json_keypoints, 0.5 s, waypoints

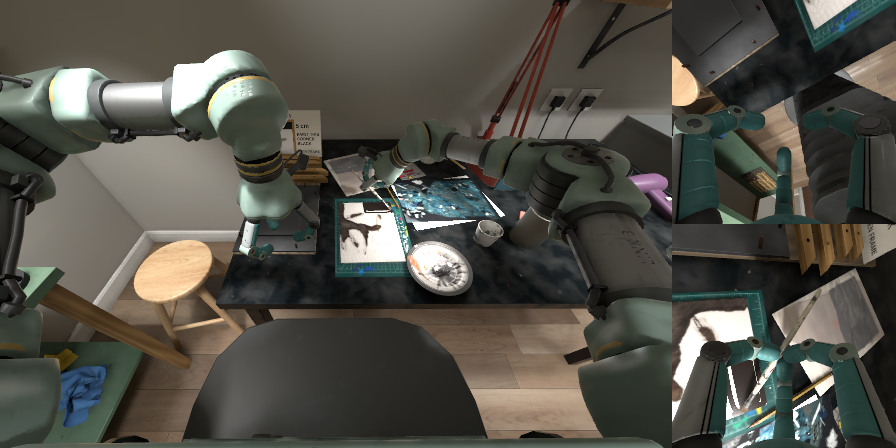R 703 -100 816, 37 45 -81, 81 -59 4, 4, tips 0 -14 132, 7 4 133, -7 5 132. L 378 97 940, 0 0 -100, -1 -100 0, 46, tips 0 31 133, 27 -15 133, -27 -15 132. Base. Head 0 47. Camera 105 -2 1279, 68 0 -74, -1 -100 0
{"right": {"points": [658.2, -154.4, 913.1, 692.9, -93.1, 815.2, 712.3, -107.1, 816.3], "thumb": [0.0, -13.6, 132.0], "index": [6.8, 4.3, 132.5], "middle": [-6.9, 4.6, 132.3]}, "left": {"points": [378.1, 96.8, 1060.2, 377.7, 64.0, 940.2, 378.3, 130.1, 940.3], "thumb": [0.0, 31.2, 132.8], "index": [26.8, -15.5, 132.5], "middle": [-27.0, -15.5, 132.4]}, "base": [0.0, 0.0, 0.000], "head": [-0.008, 0.824]}

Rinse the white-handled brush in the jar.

{"right": {"points": [689.0, -120.7, 912.5, 725.5, -60.6, 814.7, 741.6, -72.3, 815.6], "thumb": [0.0, -10.9, 130.6], "index": [2.8, 1.9, 129.3], "middle": [-3.0, 2.2, 129.3]}, "left": {"points": [378.8, 97.6, 1059.9, 378.4, 65.0, 939.8, 378.9, 130.8, 939.9], "thumb": [0.0, 30.9, 133.0], "index": [26.2, -15.5, 132.9], "middle": [-26.4, -15.4, 132.7]}, "base": [0.2, 0.1, 0.000]}
